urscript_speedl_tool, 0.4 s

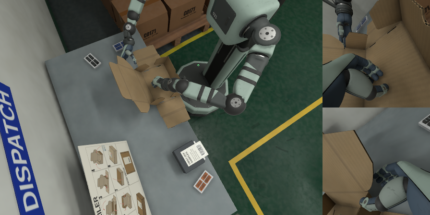R -145 903 536, 50 17 -85, -77 53 -35, 46, tips 13 11 104, 17 70 105, 4 69 105, -11 69 102. L 16 962 440, -2 100 1, 76 2 -65, 18, tips 13 -24 104, 18 -53 105, 4 -54 105, -10 -55 102. Base. Camera 977, 3 95 31, 100 -3 0

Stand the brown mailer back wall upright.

speedl(in_tool([0.024, 0.007, 0.042, 0.02, 0.14, 0.06]), a=5) # right
rq_move(152) # right
set_thumb([0.000, 0.011, 0.000]) # right
set_index([0.000, -0.016, 0.000]) # right
set_middle([0.000, -0.016, 0.000]) # right
set_ring([0.000, -0.016, 0.000]) # right
speedl(in_tool([0.000, 0.000, 0.000, 0.00, 0.00, 0.00]), a=5) # left
rq_move(154) # left
set_thumb([0.002, -0.005, 0.001]) # left
set_index([-0.003, -0.001, 0.001]) # left
set_middle([0.000, 0.000, 0.000]) # left
set_ring([0.000, 0.000, 0.000]) # left
set_base([0.000, 0.000, 0.000])
